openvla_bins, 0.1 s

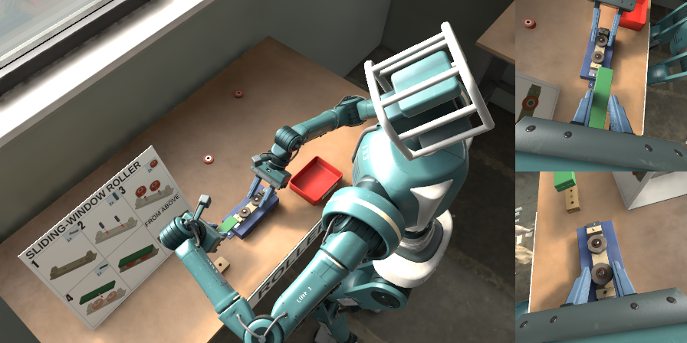R -2 82 1466, -42 83 36, -75 -54 38, 36. L -105 161 1320, 39 9 92, 75 55 -37, 27. Base. Camera 1311, -1 -56 -83

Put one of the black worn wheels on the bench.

128 128 128 128 128 128 1 128 128 128 128 128 128 2 128 128 128
